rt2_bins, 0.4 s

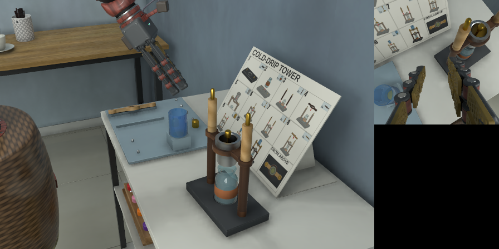R 519 -106 287, 43 -37 -82, -60 -80 5, 36. Base. Camera 83 -908 664, 44 76 -48, 86 -51 -2

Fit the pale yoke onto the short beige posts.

0 123 200 109 123 138 172 120 128 128 128
